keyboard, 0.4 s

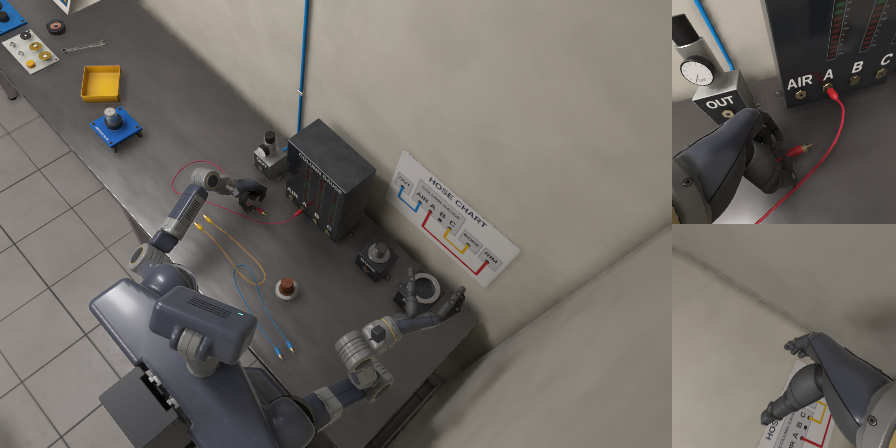R 334 1069 435, 35 -17 92, 93 0 -36, 96, tips 15 -12 123, 21 106 124, 4 106 125, -13 107 122, -28 104 102. L -108 1583 899, 33 90 -29, -64 -1 -77, 14, tips 17 -27 107, 17 -67 108, 6 -43 74, -10 -40 66, -21 -39 59. Base. Camera 1607, 9 88 47, 99 -10 0

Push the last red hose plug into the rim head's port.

L> d10 f24 s8 q1
